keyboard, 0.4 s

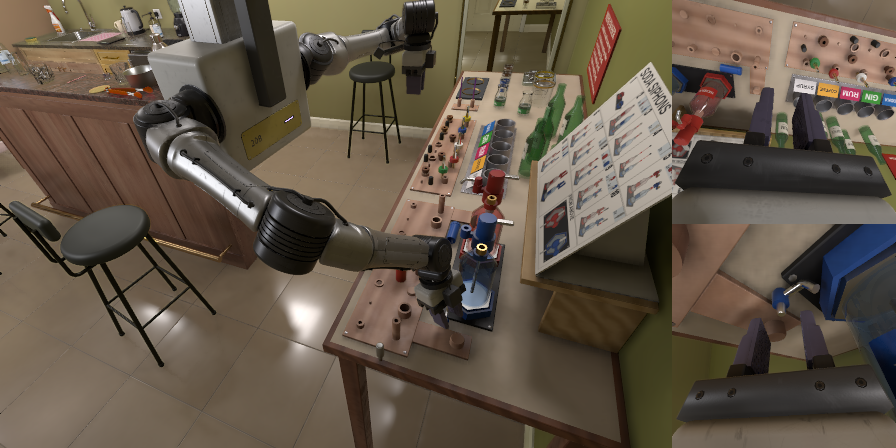R 181 708 490, 27 94 -23, 82 -9 57, 35. L 182 386 1016, 0 100 0, 41 0 91, 23. Base. Camera 751, -7 65 76, 99 10 0

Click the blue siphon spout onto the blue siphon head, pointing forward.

R> d4 f11 s2
